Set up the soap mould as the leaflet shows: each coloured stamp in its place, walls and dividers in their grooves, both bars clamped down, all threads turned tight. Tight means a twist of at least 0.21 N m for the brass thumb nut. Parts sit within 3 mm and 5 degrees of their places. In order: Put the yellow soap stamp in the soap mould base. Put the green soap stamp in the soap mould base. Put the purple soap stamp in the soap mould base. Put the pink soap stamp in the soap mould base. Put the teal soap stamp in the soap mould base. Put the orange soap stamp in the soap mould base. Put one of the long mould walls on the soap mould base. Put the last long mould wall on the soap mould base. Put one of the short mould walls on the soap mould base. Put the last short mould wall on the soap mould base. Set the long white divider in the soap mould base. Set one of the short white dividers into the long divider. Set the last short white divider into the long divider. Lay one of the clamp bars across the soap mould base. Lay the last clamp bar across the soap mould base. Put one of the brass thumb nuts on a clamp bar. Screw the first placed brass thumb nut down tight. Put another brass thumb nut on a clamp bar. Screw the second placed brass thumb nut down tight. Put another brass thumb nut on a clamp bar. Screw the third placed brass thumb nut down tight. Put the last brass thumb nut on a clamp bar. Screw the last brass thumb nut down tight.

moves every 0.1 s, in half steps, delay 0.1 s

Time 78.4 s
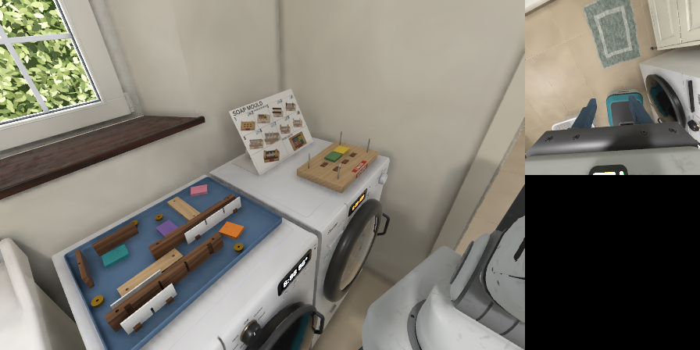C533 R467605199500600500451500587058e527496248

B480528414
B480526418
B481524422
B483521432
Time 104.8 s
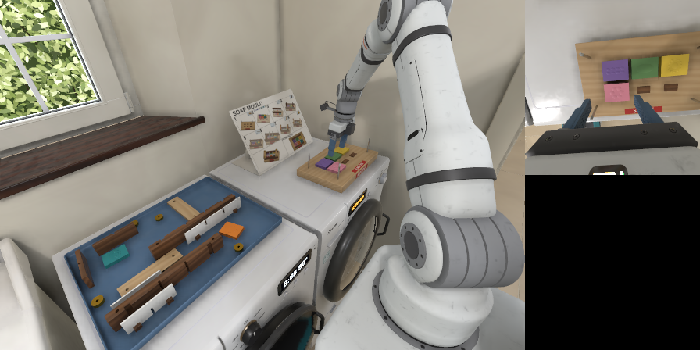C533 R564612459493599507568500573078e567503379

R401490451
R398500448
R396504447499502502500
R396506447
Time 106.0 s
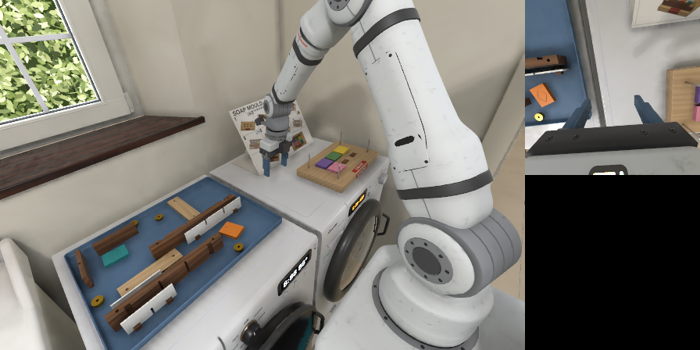C533 R501612428493600507571500571078e539493362

R395508449
R396506447
R398506448499502502500
R396506447
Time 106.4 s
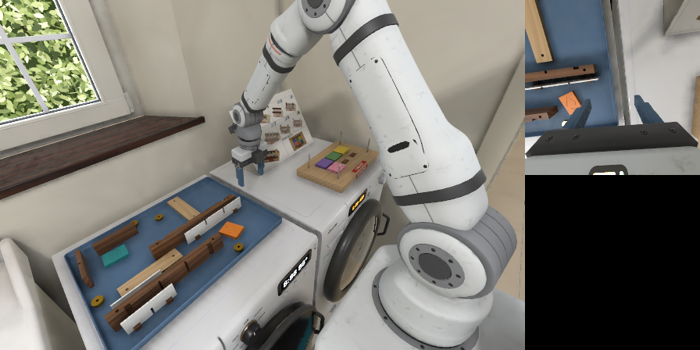C533 R480614418494600507572499570078e529495358

R395506449500502500500
R396506447
R396506447500502500500
R396506447
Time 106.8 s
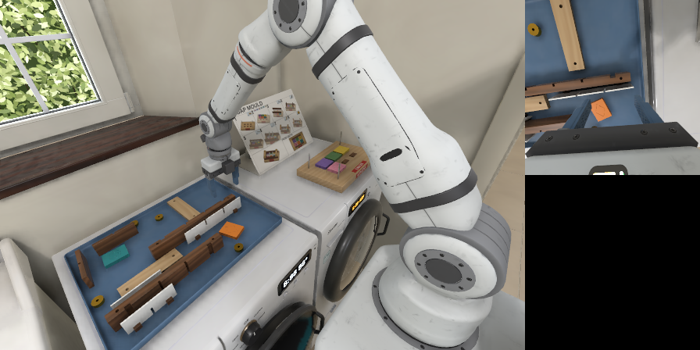C533 R459615407494600507573499569078e517499354

R395506449
R395506449499502502500
R396506447
R396506447
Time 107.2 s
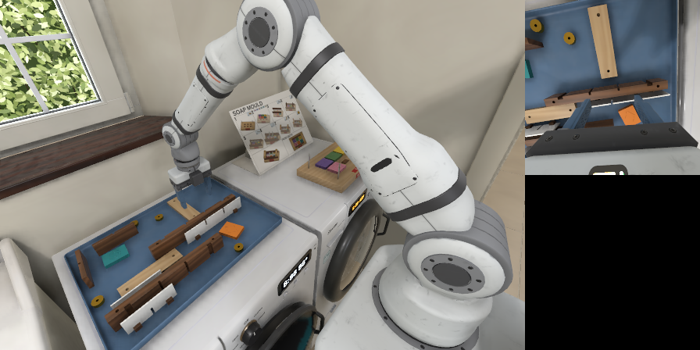C533 R437616397494600507574500568078e506505350

R395506449500502500500
R395506449
R395506449
R396506447
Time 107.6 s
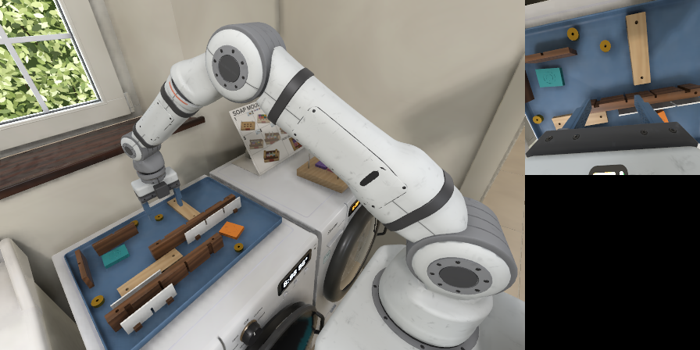C533 R416617386495600507574499567078e494514346

R396506447499502502500
R395508449
R397508450
R402512452502502501500
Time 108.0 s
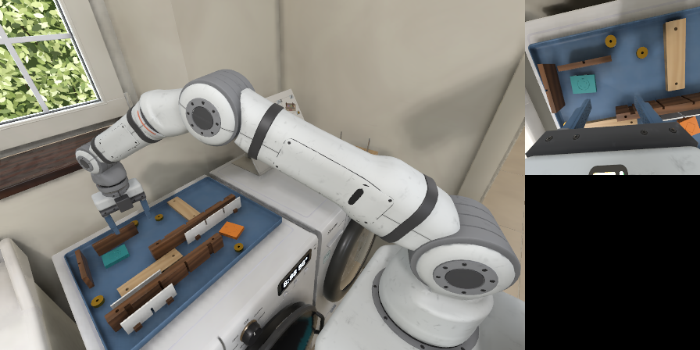C533 R395619376495600506575500566078e482528341

R420522459
R440534469
R467540486
R488540496
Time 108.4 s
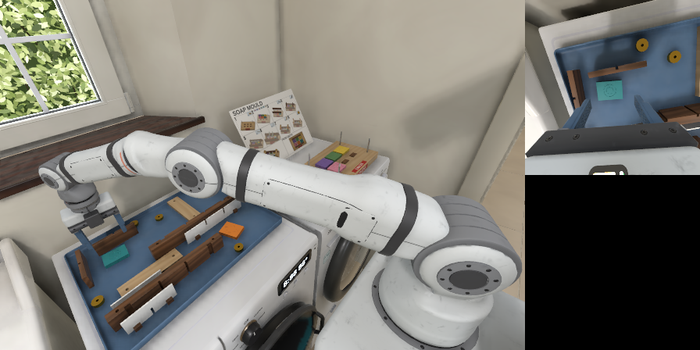C533 R380624368495600507576499565078e472550337

R499526502
hold
hold
hold
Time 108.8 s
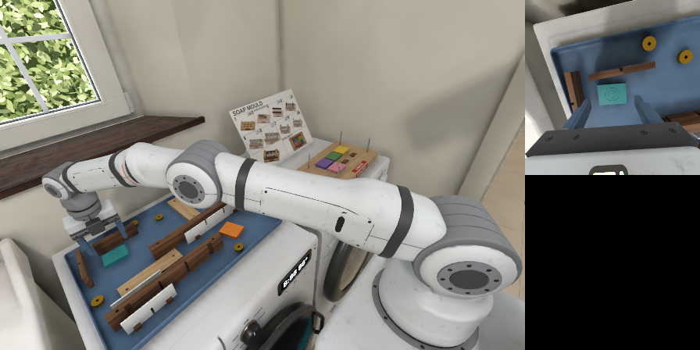C533 R379629368494600507576500565078e471556337

hold
hold
R498518499
R498536499502502501500
R498550499
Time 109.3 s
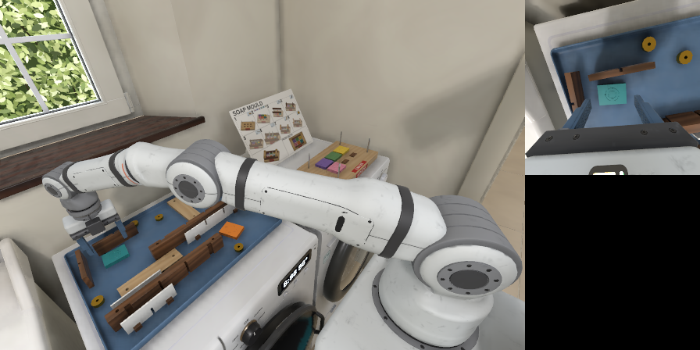C533 R379629368494600507576500565078e470556337

R500550500502500501500
R503544500
R500532500
R500518500
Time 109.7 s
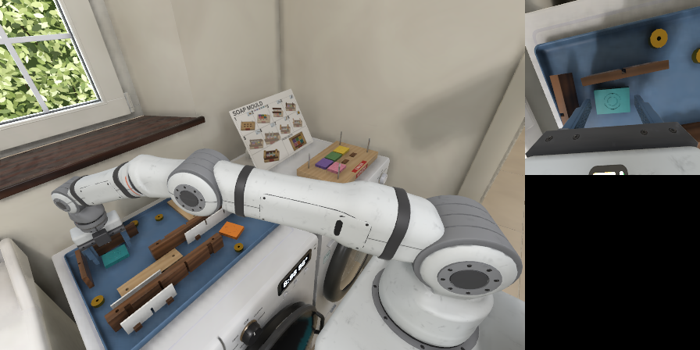C533 R379639368493599508576500565078e470560337

hold
hold
R500498500500500500460
R500498500500500500460
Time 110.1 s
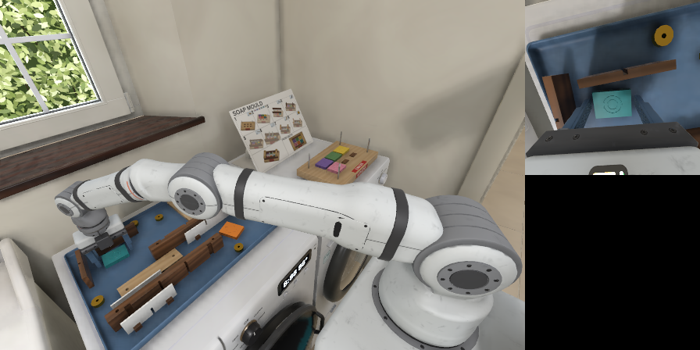C533 R379642368493599508576500565078e469562337

R500498500500500500460
R501498498500500500460
R501498498500500500490
R500500500500500500490
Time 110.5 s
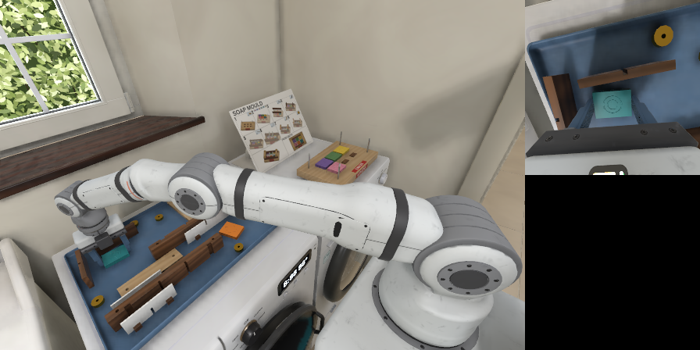C533 R379641368493599508576500565065e469562337

R500500500500500500490
hold
hold
R500498500
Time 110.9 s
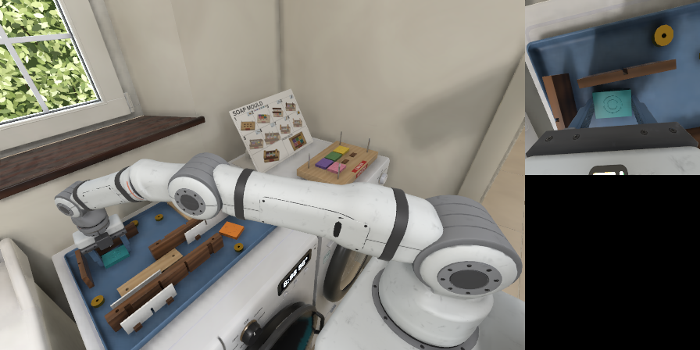C533 R379642368494599508576500565065e469562337

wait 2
R500478500
R500458500
R502436501
R506432502
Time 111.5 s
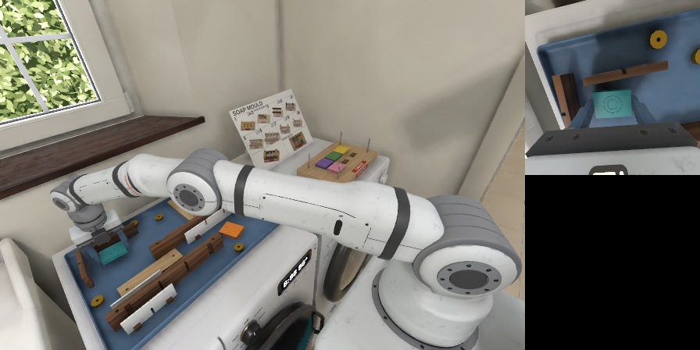C533 R379636368493599508576500565065e470560337

R517430508
R532436518
R559450532
R582464545
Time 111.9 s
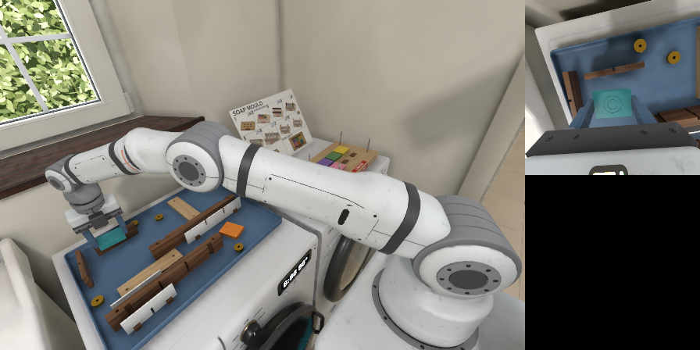C533 R383623371493599508576500565065e473547338

R598478554500498500500
R604484559
R606490560
R606492560498498499500
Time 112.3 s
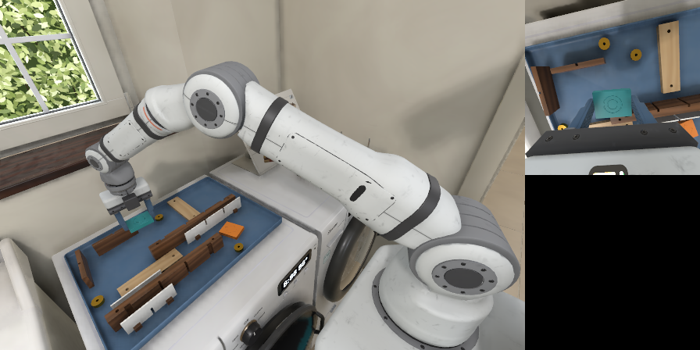C533 R403619382493599508575500566065e484526342

R606492557
R606492557
R604490559501498498500
R606490560
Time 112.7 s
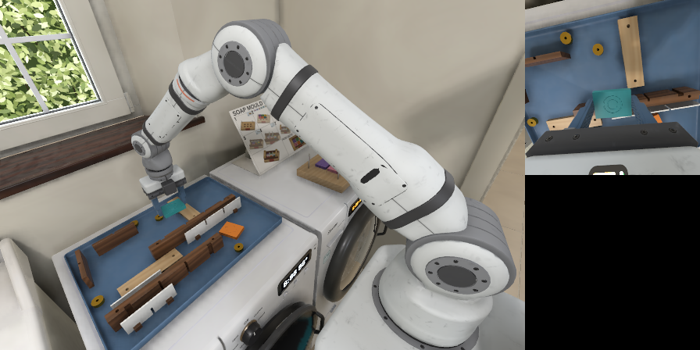C533 R424618393493599507575501567065e496513348

R606492560
R604492559500498500500
R604492559
R604492559
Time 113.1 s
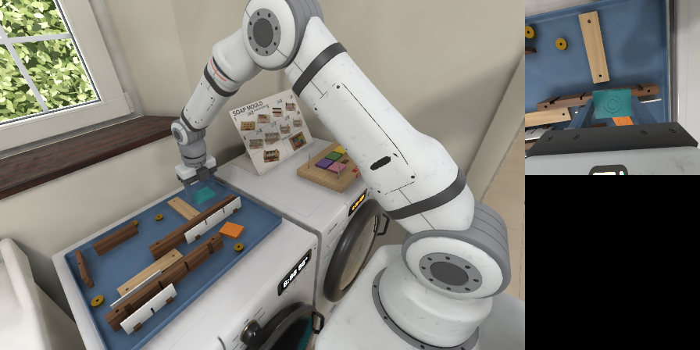C533 R445616405492599508573500568065e508505353

R606492560
R604492559500498500500
R604492559
R604492559
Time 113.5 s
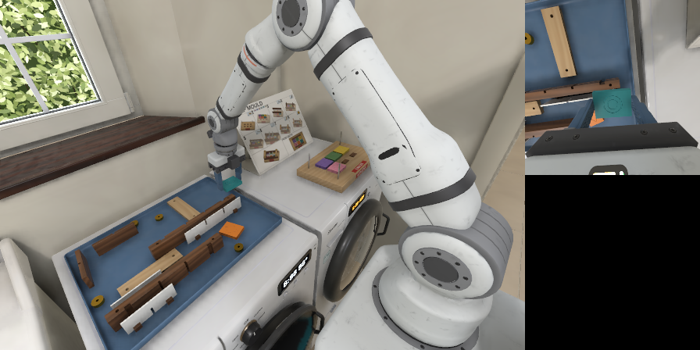C533 R467615417492599507573501569065e519500358

R603490560501498498500
R604492559
R604492559
R604492559498498499500
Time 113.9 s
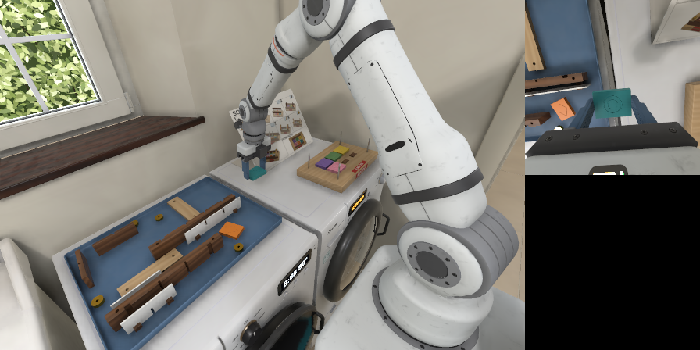C533 R488613429492599508572500569065e530497362

R606492560
R605492561
R603492560
R603492560502498501500
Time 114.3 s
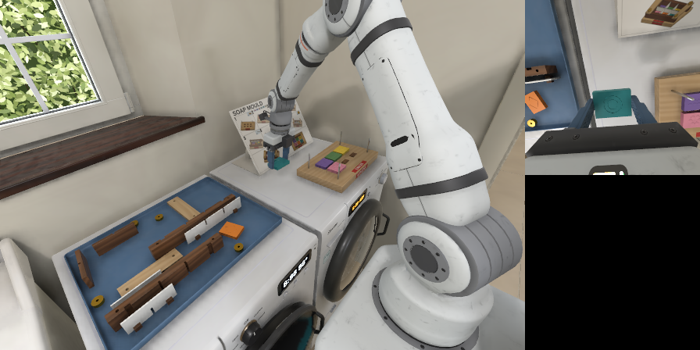C533 R510612441493599507571501570065e540497368

R604494559
R606492560501498498500
R604492559
R603492560
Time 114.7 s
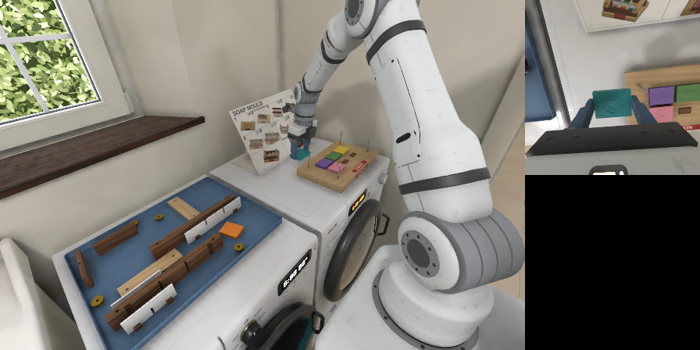C533 R531610453492599507570500571065e550499373

R603494560500498500500
R604494559
R603492560
R605492561
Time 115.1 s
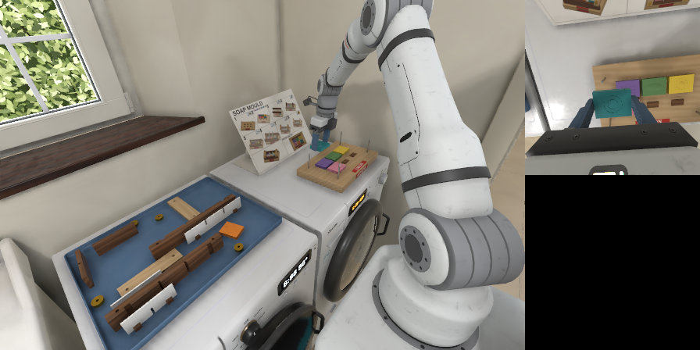C533 R552609465492599507569501572065e560504380

R605492561501498498500
R606494560
R604494559502498501500
R602496559502498501500
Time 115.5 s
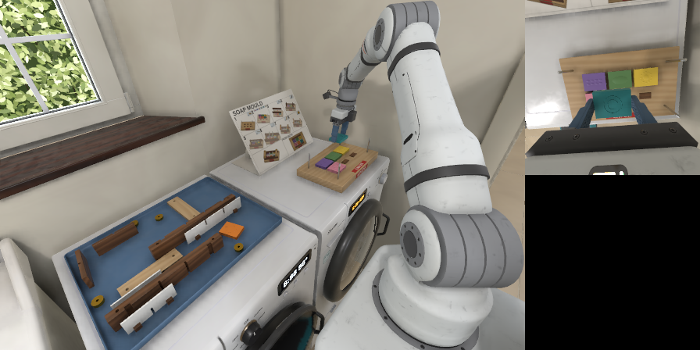C533 R574607477493599507569500573065e570512387

R591510553
R573528543
R549548529
R527562517
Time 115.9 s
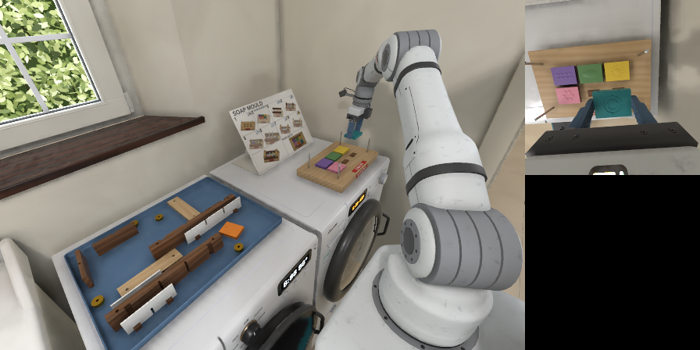C533 R591611487492599507568500573065e579524394

R512570504
R503570500
R498562499
R498550499
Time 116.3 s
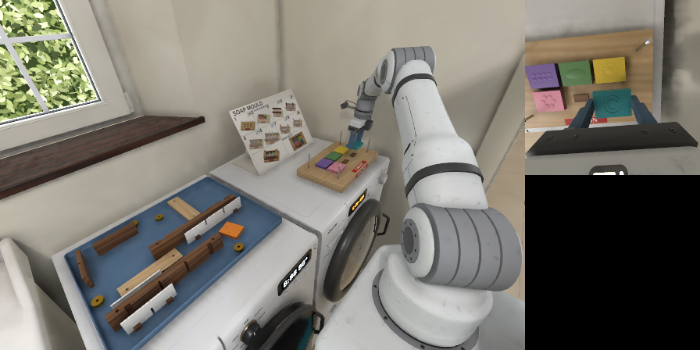C533 R593625488492599507568500573065e582532398

R500528500
hold
R500498500
hold
hold
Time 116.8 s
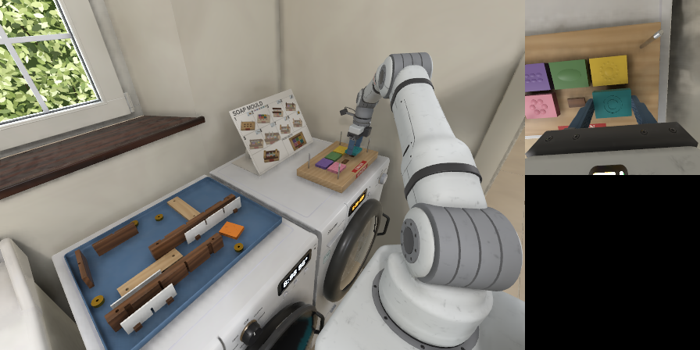C533 R593630488492599507568500573065e582535400

R501506498
R500512497500498500500
R500516497
R500514497
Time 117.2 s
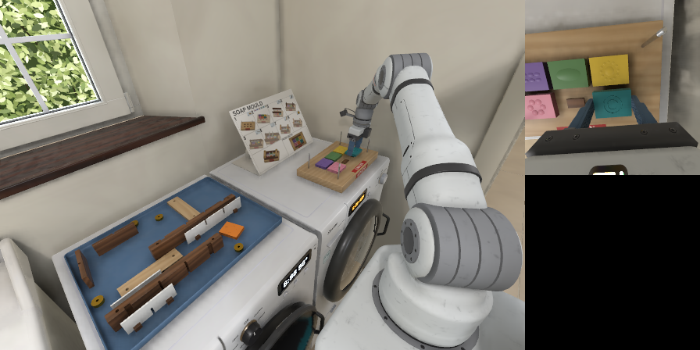C533 R593631488492599507568500574065e582536400

R501514498
R500514500
hold
hold
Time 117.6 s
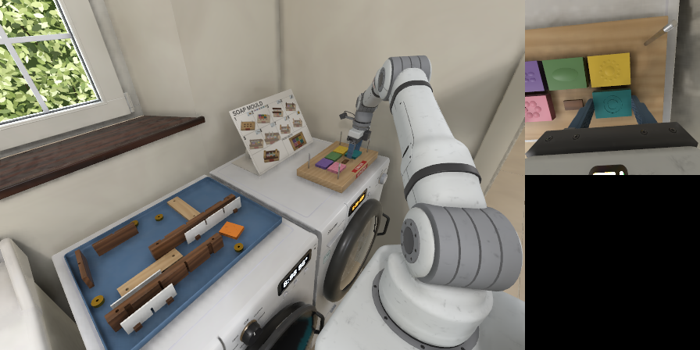C533 R593634488492599507568500574065e582537401

R500502500500500500510
R500502500500500500509
hold
R500502500499500502500
hold
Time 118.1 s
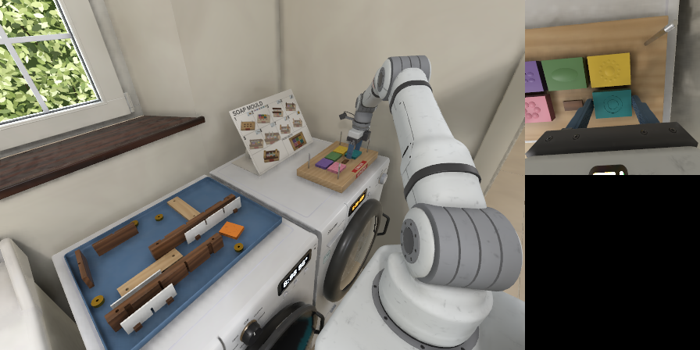C533 R593634488493599507568499574074e582537401

hold
R500480500
R500456500
R500430500
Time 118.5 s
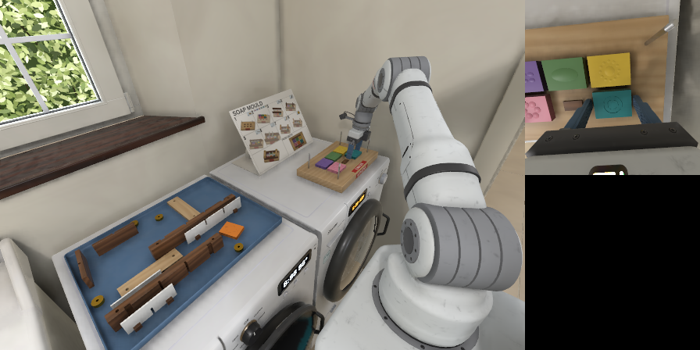C533 R593633488492599507568500574074e582537401

R498416499500500500488
R491410492
R475416480500498500500
R449440459498496499500
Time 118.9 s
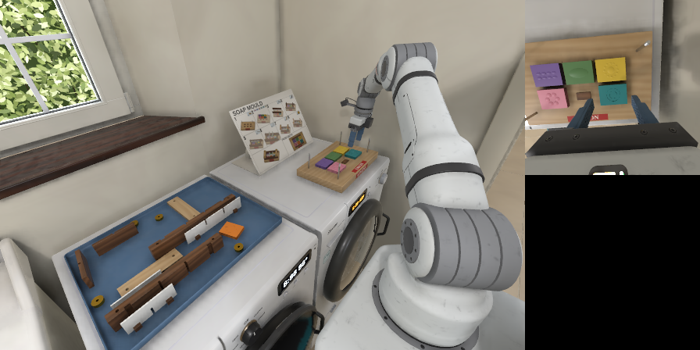C533 R593618487492599507568500574064e581529397

R426466443498494499500
R413490432498494499500
R410500427498494499500
R408506426497494497500
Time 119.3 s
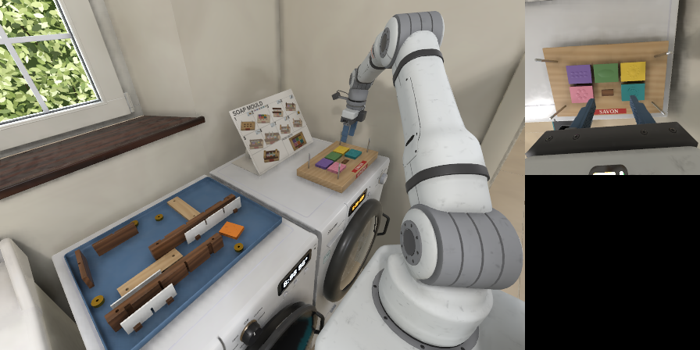C533 R579609477493600507565500576062e574514389

R408508426497494497500
R408508426498494499500
R408508426497494500500
R408506426497494500500
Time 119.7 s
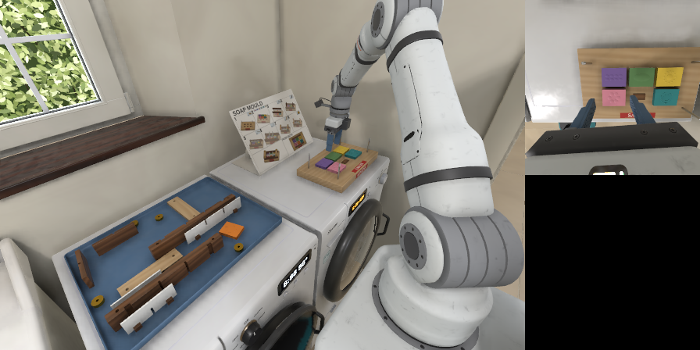C533 R560611463494600505562499579062e564504380

R410508427497492497500
R410508427498492499500
R410508427498494499500
R410508427498494499500
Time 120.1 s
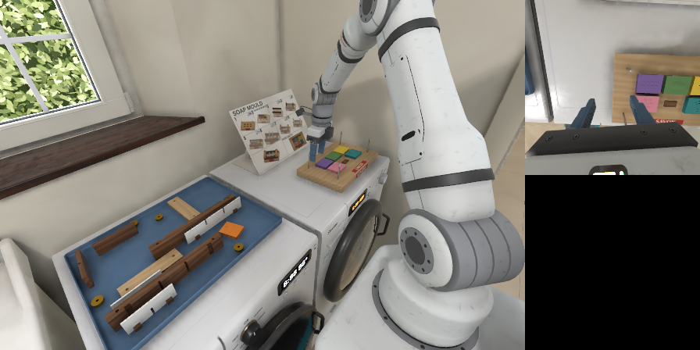C533 R542613448495600504558499582062e555498373

R408506426498494499500
R407506427498494499500
R410508427498494499500
R410508427498494499500
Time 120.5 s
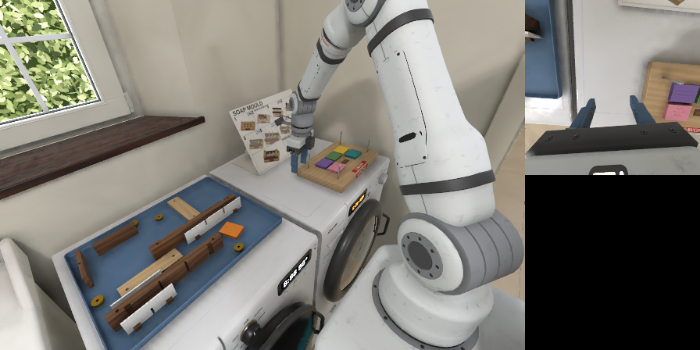C533 R523614433496600503555499584062e546494365

R410508427497494497500
R408508429498492499500
R408508429497492500500
R410508427497494500500
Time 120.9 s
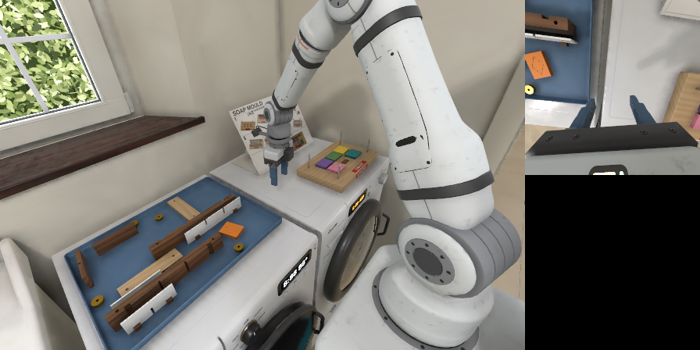C533 R504616419498600502551499586062e537492359

R410508427498494499500
R410508427498494499500
R408508429498494499500
R410510430498494499500
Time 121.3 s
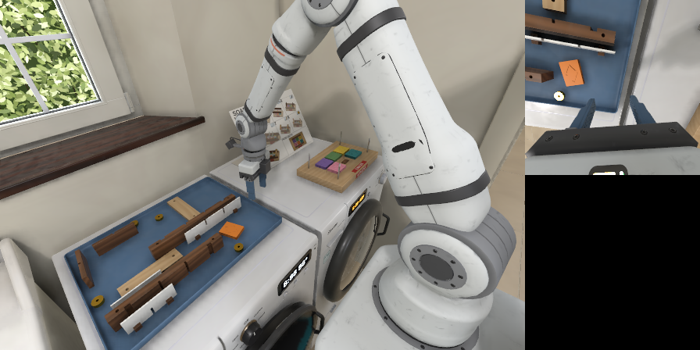C533 R485618404499600501547499588062e528493353

R415514434498494499500
R430522446498494499500
R450532460
R474540479
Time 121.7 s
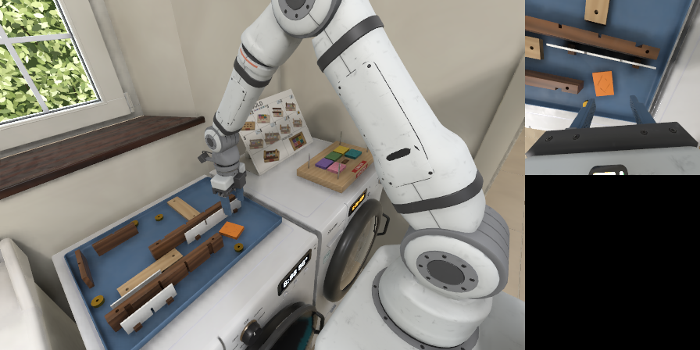C533 R468621391500600500543499590062e518496349

R489542491
R500526500
R502510501
hold
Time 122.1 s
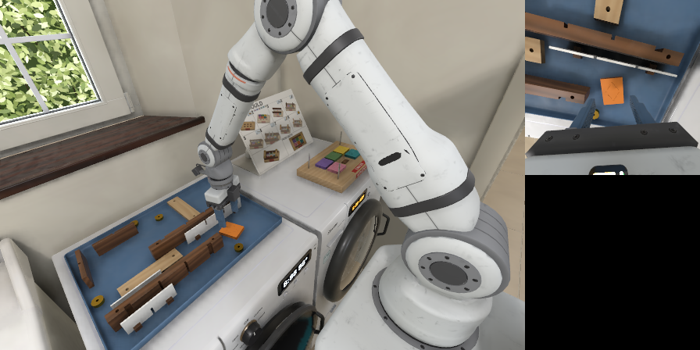C533 R465629388500600500543500590062e513500350

hold
R500500500
R500508500
R500524500
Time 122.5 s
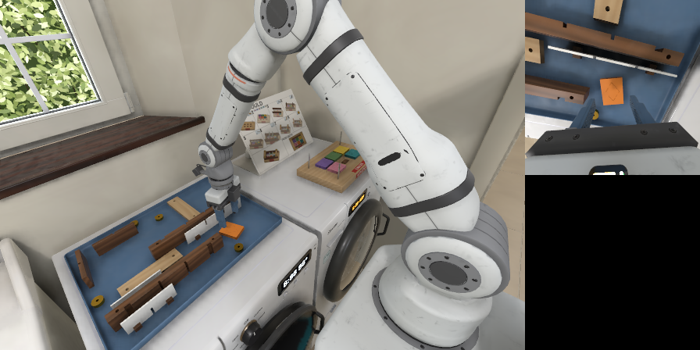C533 R465629388500600500543500590062e513500350

R497540500
R499548502
R500544500
R501536498
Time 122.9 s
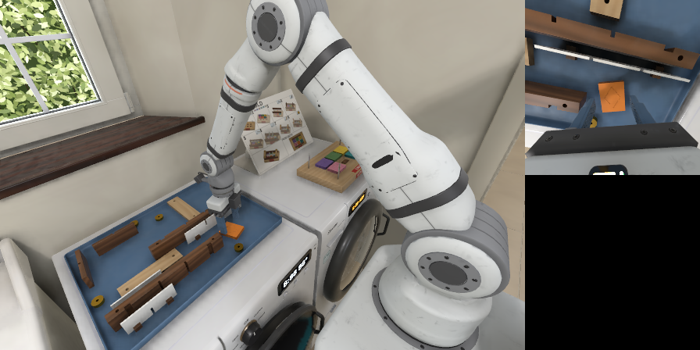C533 R465637388500600500543500590062e509504353

R501524498
hold
hold
hold
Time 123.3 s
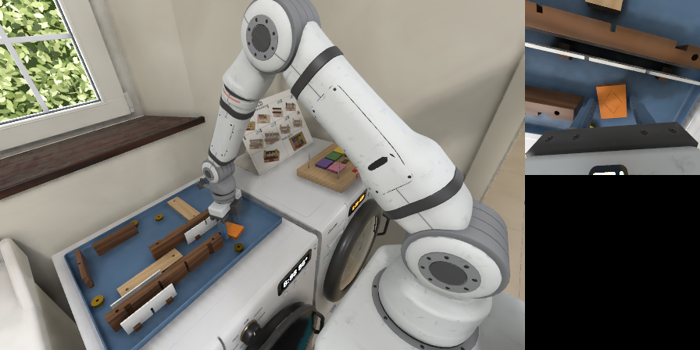C533 R465641388500600500543500590062e507507355

R500500500500498500460
R500500500500498500460
R500500500500500500460
hold
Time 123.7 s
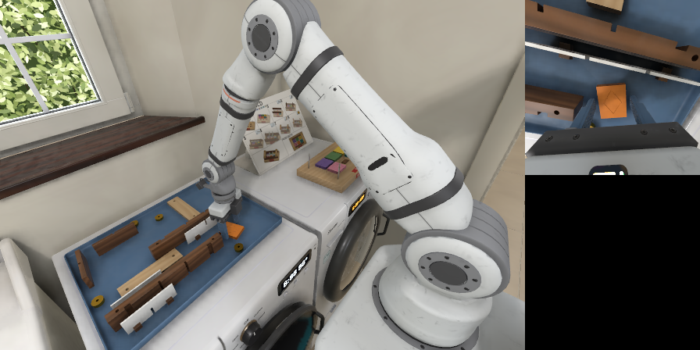C533 R465641388500600500542500591057e507507355

R500498500500500500460
R500498500500500500490
R500500500500500500490
R500500500500500500490
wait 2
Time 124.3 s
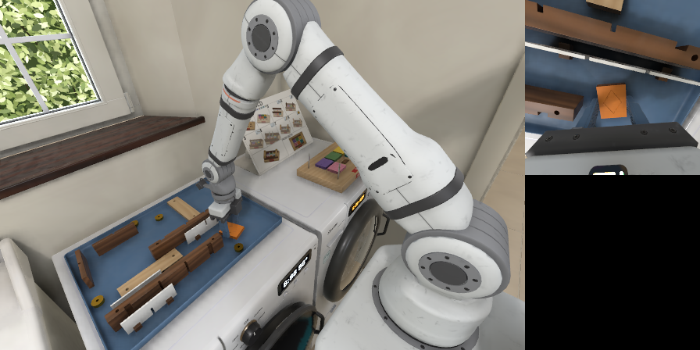C533 R465641388500600500542500591049e507507355

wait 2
R500478500
R500456500
R502438501
R506432502500502500500
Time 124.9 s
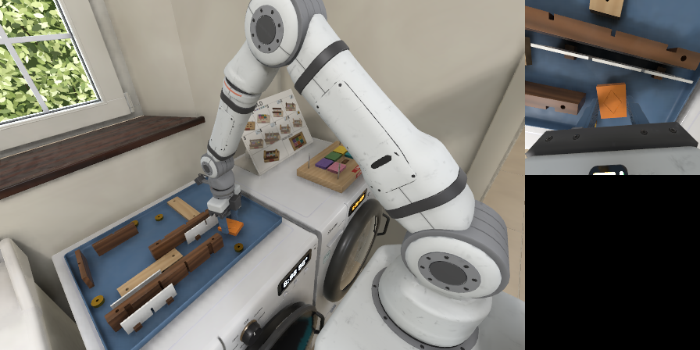C533 R465635388500600500542500591049e509504353

R514432511500508500500
R529438521500514500500
R554454541500526500500
R576472556500536500500
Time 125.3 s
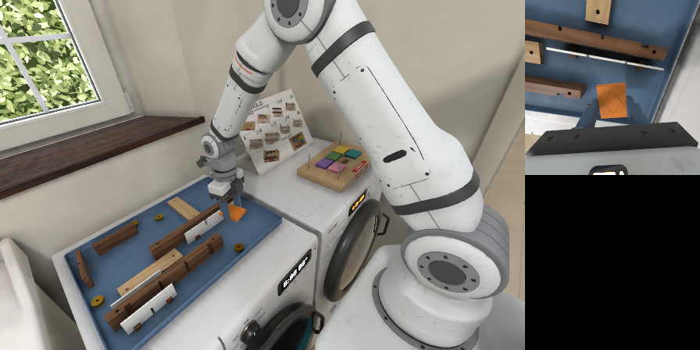C533 R469622391500600500548500588049e516497350

R591488566498542499500
R594496571498544499500
R597498574501544498500
R597500574501546498500
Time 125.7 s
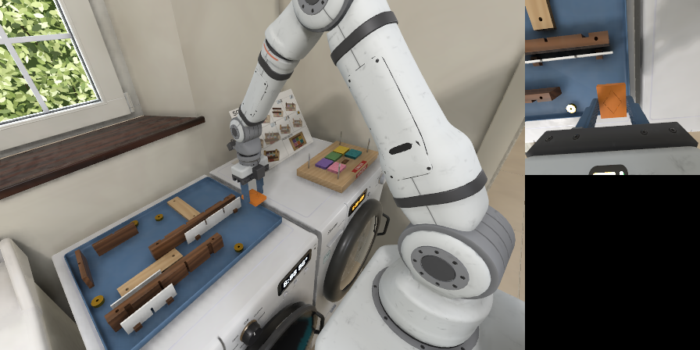C533 R487620405499600499572501570049e526494354

R599498572501546498500
R596500572501546498500
R596500572501544498500
R597500574500544500500
